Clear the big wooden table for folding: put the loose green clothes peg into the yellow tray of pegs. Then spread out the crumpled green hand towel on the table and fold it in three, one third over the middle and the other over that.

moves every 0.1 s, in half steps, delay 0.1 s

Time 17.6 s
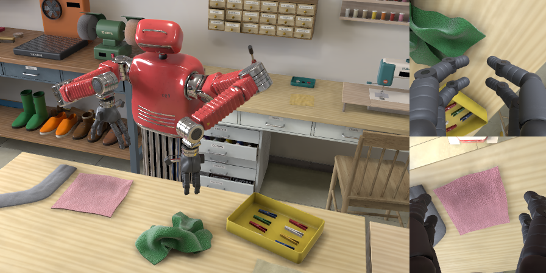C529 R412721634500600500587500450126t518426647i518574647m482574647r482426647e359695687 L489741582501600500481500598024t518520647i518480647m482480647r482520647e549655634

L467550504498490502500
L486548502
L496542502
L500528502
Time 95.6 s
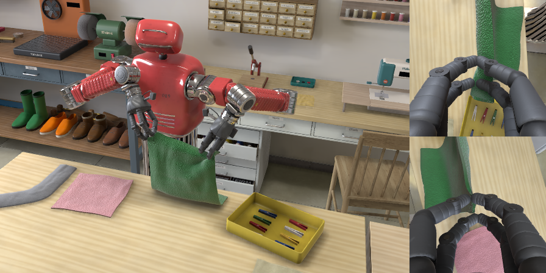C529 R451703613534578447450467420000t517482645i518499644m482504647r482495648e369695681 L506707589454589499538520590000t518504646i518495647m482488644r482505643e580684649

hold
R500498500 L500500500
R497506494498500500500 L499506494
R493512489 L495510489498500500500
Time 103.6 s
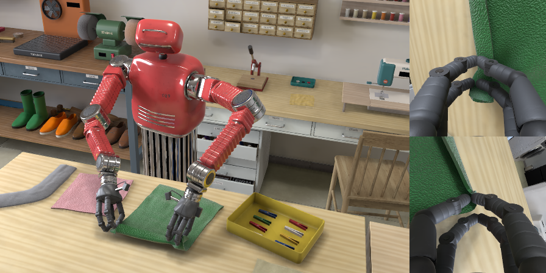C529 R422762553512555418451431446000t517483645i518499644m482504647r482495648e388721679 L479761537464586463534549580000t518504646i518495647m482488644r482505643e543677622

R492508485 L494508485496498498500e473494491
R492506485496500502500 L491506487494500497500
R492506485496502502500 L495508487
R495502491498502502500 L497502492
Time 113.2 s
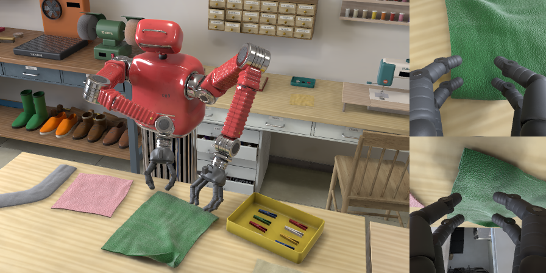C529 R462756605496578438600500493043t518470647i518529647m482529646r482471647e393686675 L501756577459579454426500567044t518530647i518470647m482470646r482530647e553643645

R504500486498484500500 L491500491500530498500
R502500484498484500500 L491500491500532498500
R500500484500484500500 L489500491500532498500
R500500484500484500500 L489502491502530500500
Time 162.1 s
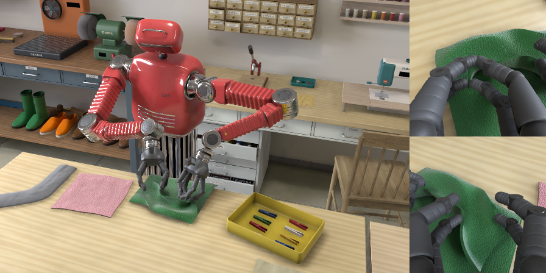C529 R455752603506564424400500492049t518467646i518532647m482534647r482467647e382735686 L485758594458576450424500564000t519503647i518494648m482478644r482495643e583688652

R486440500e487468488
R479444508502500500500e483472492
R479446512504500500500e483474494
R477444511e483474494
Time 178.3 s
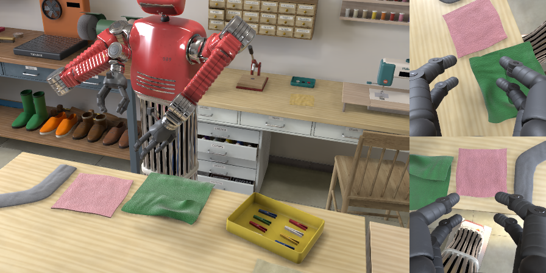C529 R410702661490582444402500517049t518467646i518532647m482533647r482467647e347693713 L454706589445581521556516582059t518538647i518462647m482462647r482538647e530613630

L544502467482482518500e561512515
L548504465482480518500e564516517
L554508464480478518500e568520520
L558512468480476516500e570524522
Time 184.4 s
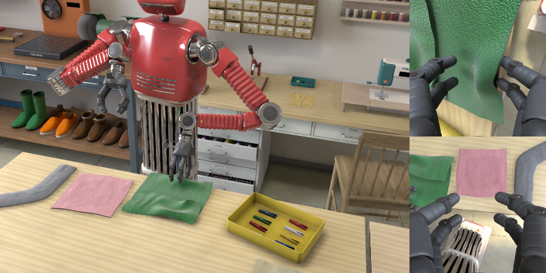C529 R410702661490582444402500517049t518467646i518532647m482533647r482467647e347693713 L479763631487591460528542586060t518538647i518462647m482462647r482538647e569706661

Lt500498500i500502500m500502500r500498500
Lt500495500i500505500m500505500r500495500
Lt500495500
Lt500495500i500505500m500505500r500495500
Lt500494500i500505500m500505500r500495500
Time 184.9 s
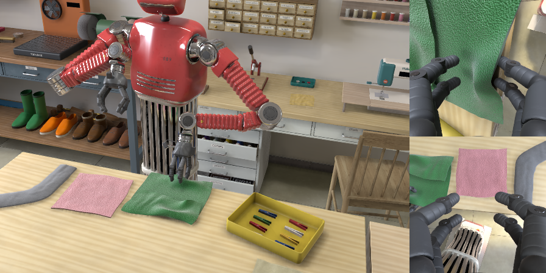C529 R410702661490582444402500517049t518467646i518532647m482533647r482467647e347693713 L479763631487591460528542586051t518533647i518466647m482466647r482534647e569706661

Lt500494500i500505500m500505500r500495500
Lt500494500i500505500m500505500r500495500
Lt500494500i500505500m500505500r500495500
Lt500494500i500505500m500505500r500495500
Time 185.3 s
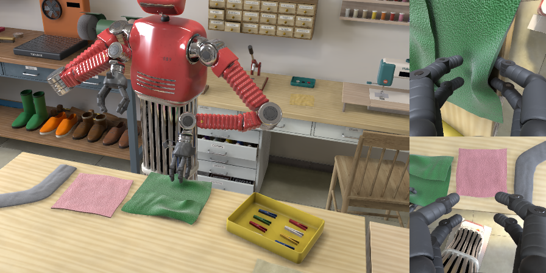C529 R410702661490582444402500517049t518467646i518532647m482533647r482467647e347693713 L479763631487591460528542586036t518525647i518473647m482472647r482528647e569706661

Lt500494500i500505500m500505500r500495500
Lt500494500i500505500m500505500r500495500
Lt500494500i500505500m500505500r500495500
Lt500494500i500505500m500505500r500495500
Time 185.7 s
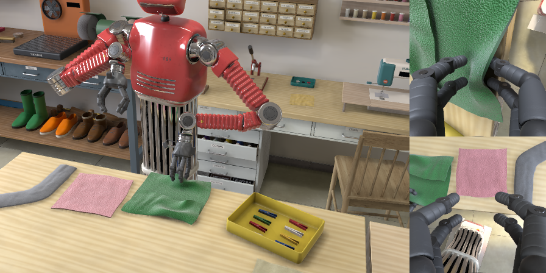C529 R410702661490582444402500517049t518467646i518532647m482533647r482467647e347693713 L479763631487591460528542586024t518518647i518478647m482478647r482522647e569706661

Lt500494500i500505500m500505500r500495500
Lt500494500i500505500m500505500r500495500
Lt500494500i500505500m500505500r500495500
Lt500494500i500505500m500506500r500494500
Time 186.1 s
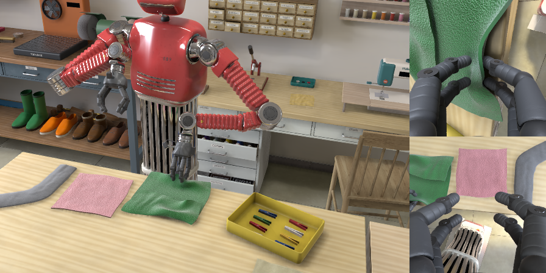C529 R410702661490582444402500517049t518467646i518532647m482533647r482467647e347693713 L479763631487591460528542586010t519510647i518484647m482482647r482517647e569706661

Lt500494500i500505500m500506500r500494500
Lt500494500i500505500m500507500r500494500
Lt500494499i500506499m500507499r500494499
Li500507499m500507499r500494499
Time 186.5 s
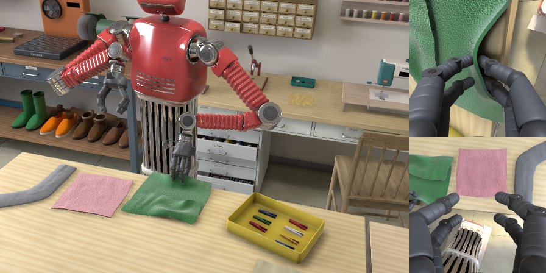C529 R410702661490582444402500517049t518467646i518532647m482533647r482467647e347693713 L479763631487591460528542586002t518505648i518487648m482489647r482511647e569706661

Lt500497499i500503499m500506500r500494500
Lm500507500
Lm500508498r500493499
Lm500506498r500491498
Lt500486493i500519492m500520490r500481491
Lt500476485i500533481m500535478r500467479
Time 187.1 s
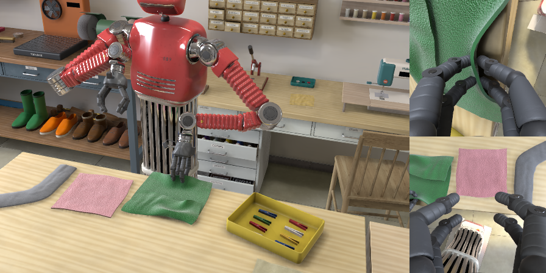C529 R410702661490582444402500517049t518467646i518532647m482533647r482467647e347693713 L479763631487591460528542586002t518505648i518487648m482491649r482508649e569706661

Lt500468479i500543471m500545467r500458468
L500498502t500469479
L502498504m500541469r500461471
L503498508
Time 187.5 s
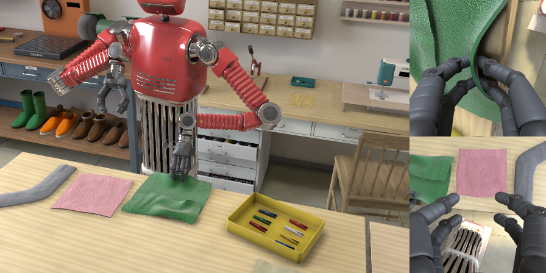C529 R410702661490582444402500517049t518467646i518532647m482533647r482467647e347693713 L479763631487591460528542586000t518504647i518488647m482495647r482505647e569706661

L503498508
L503498508
L503496508
L503496508
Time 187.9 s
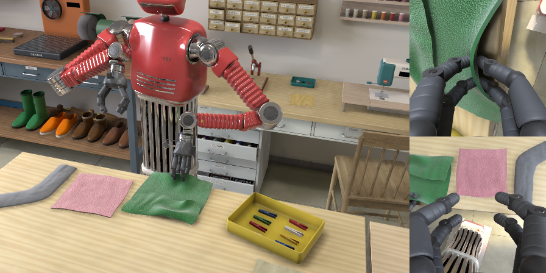C529 R410702661490582444402500517049t518467646i518532647m482533647r482467647e347693713 L480763632487591460528542586000t518504647i518488647m482494647r482505647e569706661

L503498508
L501498508
L501498506
hold
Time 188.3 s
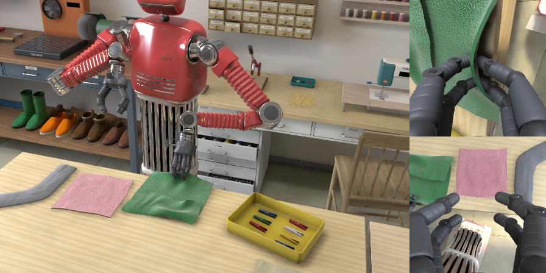C529 R410702661490582444402500517049t518467646i518532647m482533647r482467647e347693713 L480763634487591460528542586000t518504647i518488647m482494647r482505647e570706662

hold
hold
L497484494508500497500
L494470485519500494500
L491458475527502491500
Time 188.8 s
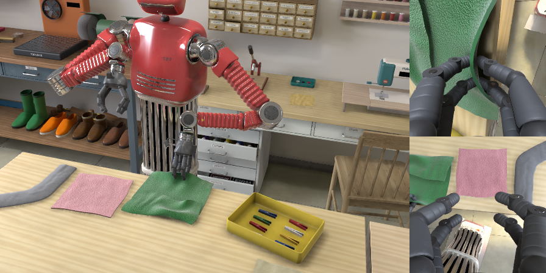C529 R410702661490582444402500517049t518467646i518532647m482533647r482467647e347693713 L480762634488592462529540587000t518504647i518488647m482494647r482505647e569706661

L490450469533502490500
L487450458536502488500
L484454450536500488500
L480458443536500488500r500462472e436492440
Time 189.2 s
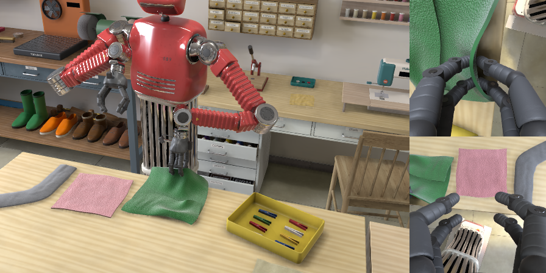C529 R410702661490582444402500517049t518467646i518532647m482533647r482467647e347693713 L477752626496599487532514594000t518504647i518488647m482494648r482504646e558705649

L479464439536500488500e433474432
L479474437533500490500e439464435
L480482433531500492500e438460441
L480494433527500491500e435462448
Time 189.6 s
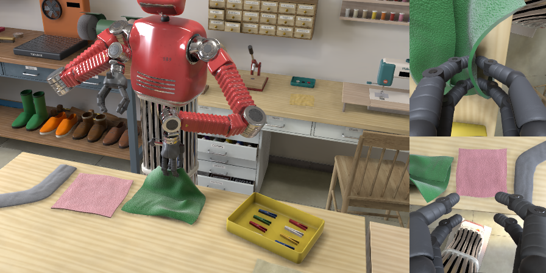C529 R410702661490582444402500517049t518467646i518532647m482533647r482467647e347693713 L473746615504599510532489594000t518504647i518488647m482493648r482504645e547701638

L478504431525500493500m500542468e431462452
L480518433523500493500e430464458
L481526433519500494500e426466463
L484532444513500495500e429476474
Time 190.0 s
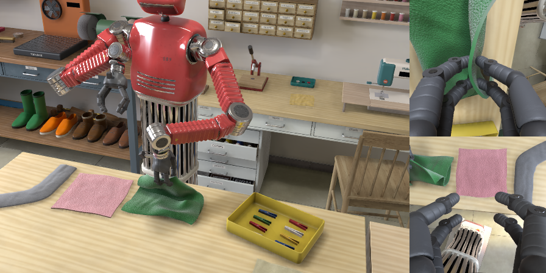C529 R410702661490582444402500517049t518467646i518532647m482533647r482467647e347693713 L468747601510595530531469590000t518504647i518488647m482493648r482503645e532692627

L487534452511500495500r500464474e429488484
L490532463508500497500
L492526469506500499500m500543467
L493522475504500498500
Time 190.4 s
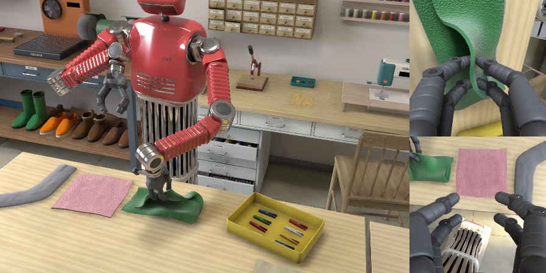C529 R410702661490582444402500517049t518467646i518532647m482533647r482467647e347693713 L465754590513591539530459586000t518504647i518488647m482493649r482503645e517689624

L494518479504500498500
L497508488502500498500
hold
hold
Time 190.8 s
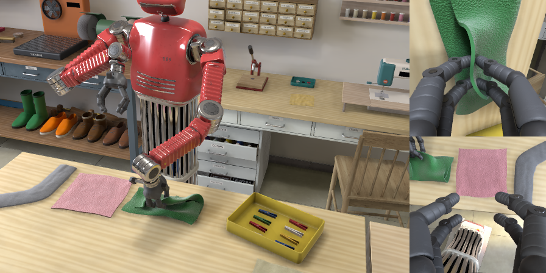C529 R410702661490582444402500517049t518467646i518532647m482533647r482467647e347693713 L464758586514590542529456585000t518504647i518488647m482493649r482502645e507689624

hold
L500498502
hold
Lt500472481i500539474m500540470r500467476
Lt500489491i500522487m500522484r500485490
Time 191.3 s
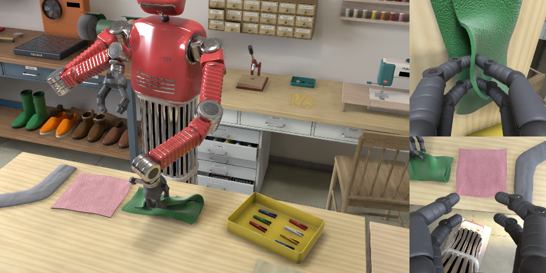C529 R410702661490582444402500517049t518467646i518532647m482533647r482467647e347693713 L464758586514590542529456585000t518504647i518488647m482493649r482502645e507689624

Lt500514498i500496498m500493496r500513500
Lt500523499i500482500m500479498r500528502
Lt500526500i500477501m500479498r500531503
Lt500516501i500484502r500520502
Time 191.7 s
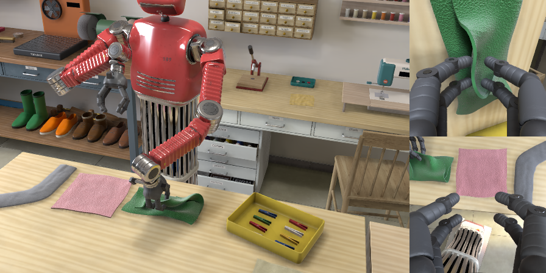C529 R410702661490582444402500517049t518467646i518532647m482533647r482467647e347693713 L464758586514590542529456585035t518526646i518475646m482476646r482524646e507689624

Lt500505501m500493501r500507501
Li500499500
Lt500499500m500501500r500499500
Lm500501500
L498496498498500502500r500499500
L492490485492500503500
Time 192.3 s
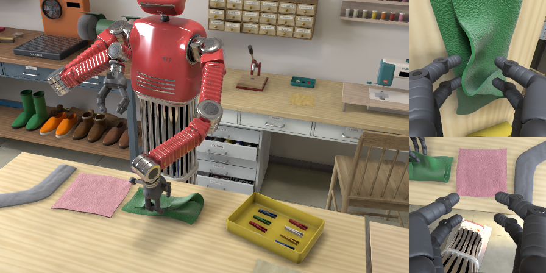C529 R410702661490582444402500517049t518467646i518532647m482533647r482467647e347693713 L464758586514590542529456585045t518531647i518469646m482469647r482531647e506689624

L489476477486500502500
L486454478481500504500
L489442489479496506500
L497446506479490506500
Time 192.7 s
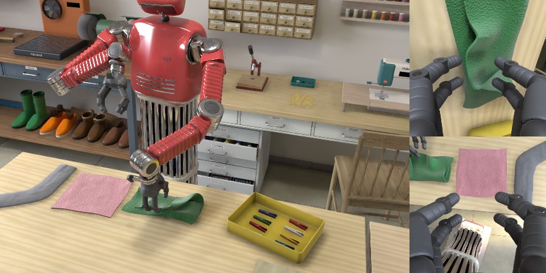C529 R410702661490582444402500517049t518467646i518532647m482533647r482467647e347693713 L461754582512593534530464588045t518531647i518469646m482469647r482531647e508687623

L502462520482482502500
L503476525484474500500
L503486523486470500500
L505492525486468498500
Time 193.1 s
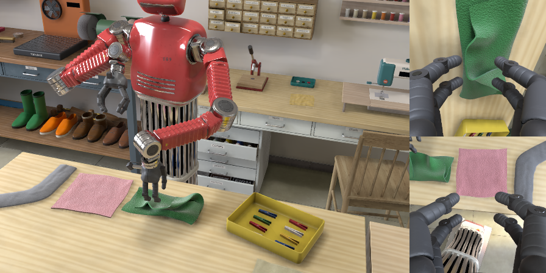C529 R410702661490582444402500517049t518467646i518532647m482533647r482467647e347693713 L461745584506598519516480597045t518531647i518469646m482469647r482531647e523687623

L507492527486468498500
L507494527486468498500e539500509
L505494527486468498500
L505494527486468498500
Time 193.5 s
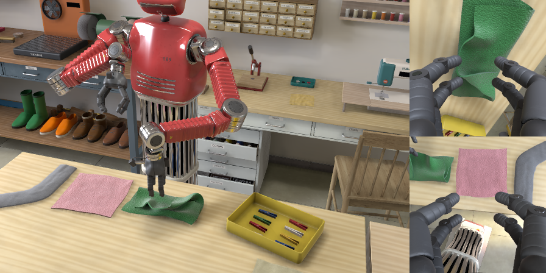C529 R410702661490582444402500517049t518467646i518532647m482533647r482467647e347693713 L462744589504599511495490599045t518531647i518469646m482469647r482531647e530687625

L507494527486468498500
L505494529486468498500
L505494527486470498500
L505494527486470498500
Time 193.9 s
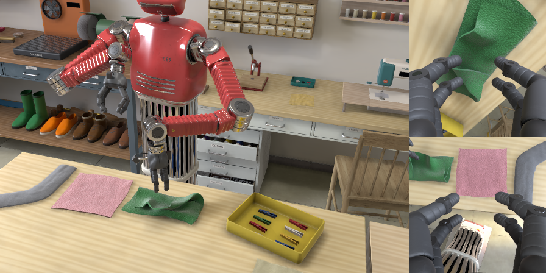C529 R410702661490582444402500517049t518467646i518532647m482533647r482467647e347693713 L463744594503600501472500596045t518531647i518469646m482469647r482531647e536688627

L505494525488472499500
L504494521490476499500
L503496512492486499500
L501498506496494500500
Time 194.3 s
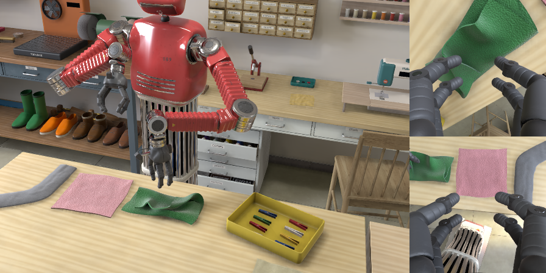C529 R410702661490582444402500517049t518467646i518532647m482533647r482467647e347693713 L464743598505600492453509588045t518531647i518469646m482469647r482531647e539689628

L502498502500498500500
hold
hold
L504502500494494501500t500497500i500503500m500503500r500497500
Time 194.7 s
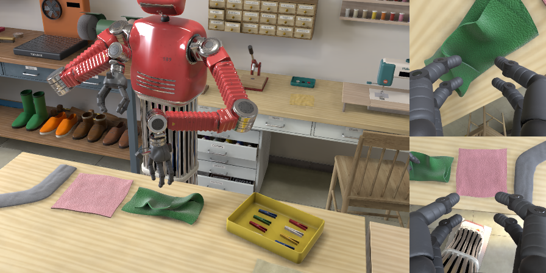C529 R410702661490582444402500517049t518467646i518532647m482533647r482467647e347693713 L464743599505599491450511586045t518531647i518469646m482469647r482531647e539690628

L506506497486488502500t500495500i500505500m500505500r500495500
L511510493478484501500t500495500m500505500r500495500
L513512491473480503500t500495500i500505500m500505500r500495500
L513514493473478503500t500497499i500505499m500505499r500495499
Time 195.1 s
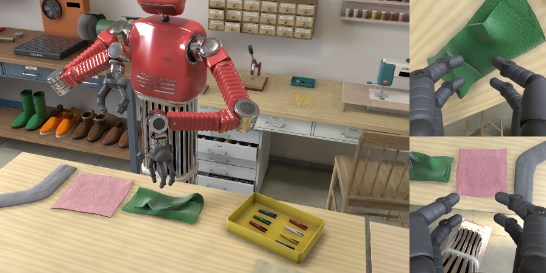C529 R410702661490582444402500517049t518467646i518532647m482533647r482467647e347693713 L465745598505598482444518581037t518526647i518473646m482473647r482527647e541691630

L511514493473478503500t500488497i500517495m500517495r500483495
L511516491471478503500t500499500i500501500m500501500r500499500
L513516489471478503500t500495499i500507498m500508498r500492498
L513514491473478503500t500505501i500493502m500493502r500507502
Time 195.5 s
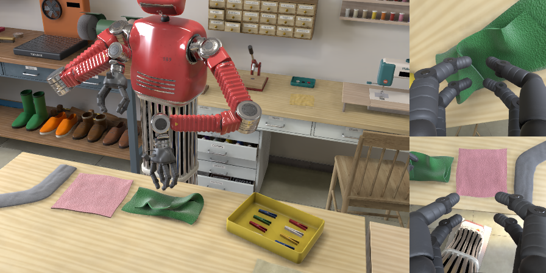C529 R410702661490582444402500517049t518467646i518532647m482533647r482467647e347693713 L468749595508592461429533563021t518519645i518482645m482483645r482517645e544694633

L511516493473480503500t500504501i500495502e499512508
L511518493474480501500
L509520493478482501500r500503501
L509524495486488500500
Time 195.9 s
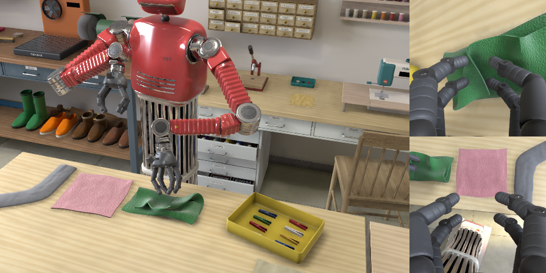C529 R410702661490582444402500517049t518467646i518532647m482533647r482467647e347693713 L470752593513584447421541546029t518523646i518478646m482478646r482522646e544697634

L509526495
L509526495
L508522497
L511512493
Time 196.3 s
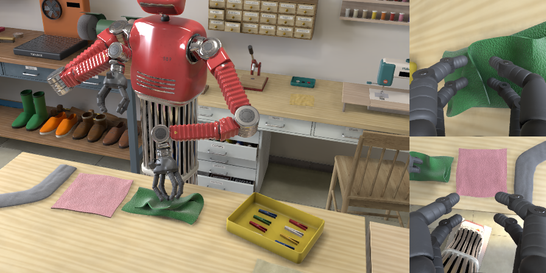C529 R410702661490582444402500517049t518467646i518532647m482533647r482467647e347693713 L472758591516581443419543539029t518523646i518478647m482477646r482523647e544700636

L517506488
L520500486
L520498486
hold
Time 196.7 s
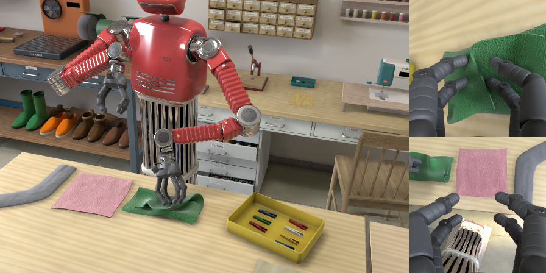C529 R410702661490582444402500517049t518467646i518532647m482533647r482467647e347693713 L475760589515581443419543539029t518523646i518478647m482477646r482523647e546699637

L504498498
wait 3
Lt500497500i500504500m500503500r500496500
Lt500496500i500505500m500504500r500495500
Lt500496500i500505500m500504500r500495500
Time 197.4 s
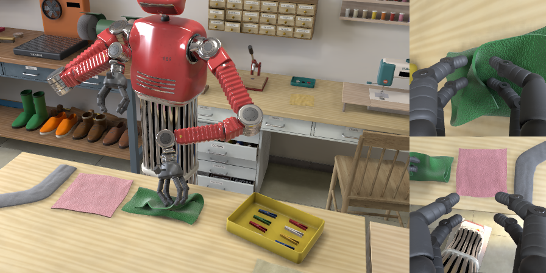C529 R410702661490582444402500517049t518467646i518532647m482533647r482467647e347693713 L476760587515581443419543539028t518522646i518478647m482478646r482522647e547699637

Lt500496500i500505500m500504500r500495500
Lt500496500i500505500m500504500r500495500
Lt500496500i500505500m500504500r500495500
Lt500496500i500505500m500504500r500494500
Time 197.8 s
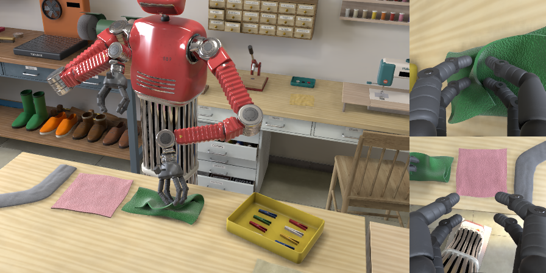C529 R410702661490582444402500517049t518467646i518532647m482533647r482467647e347693713 L476760587515581443419543539016t518517646i518485647m482483646r482516647e547699637

Lt500496500i500505500m500505500r500494500
Lt500496500i500505500m500505500r500494499
Lt500496500i500505500m500505500r500493499
Lt500496500i500506500m500505500r500494499
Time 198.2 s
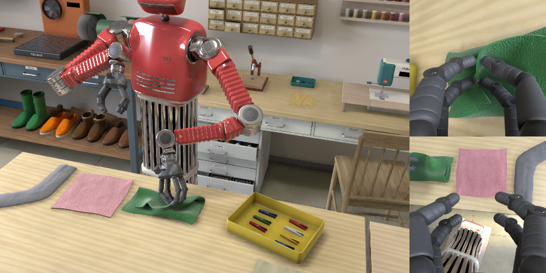C529 R410702661490582444402500517049t518467646i518532647m482533647r482467647e347693713 L476760587515581443419543539004t518511646i518491647m482488647r482510647e547699637

Lt500495500i500506499m500506499r500494499
Lt500494500i500507499m500507499r500493499
Lt500498499i500506499m500507499r500492499
Lt500492497i500512495m500511496r500489496
Lt500480490i500528484m500527486r500473485
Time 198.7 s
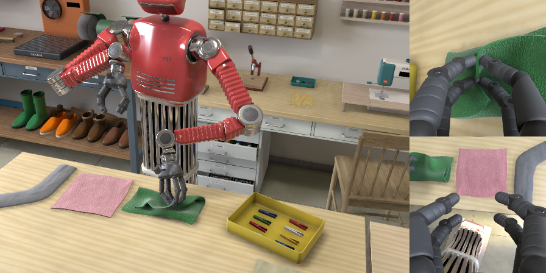C529 R410702661490582444402500517049t518467646i518532647m482533647r482467647e347693713 L476760587515581443419543539003t518511648i518492649m482488649r482508649e547699637

Lt500470483i500540472m500540474r500461472
Lt500468480i500543467m500543469r500458468
Lm500542470
hold
Li500543468r500459469
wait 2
L502494500506506501500
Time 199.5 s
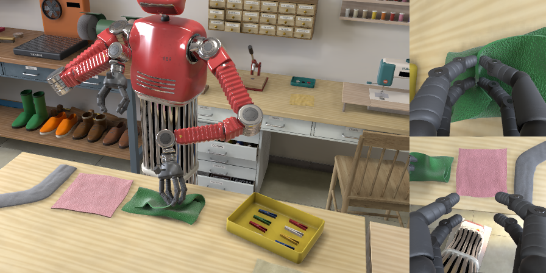C529 R410702661490582444402500517049t518467646i518532647m482533647r482467647e347693713 L476760587515581443419543539000t518509647i518493648m482490647r482507648e547699637

L502490498514514500500
L505486494520520498500
L503484492522524499500
L503482492524526499500e516466488
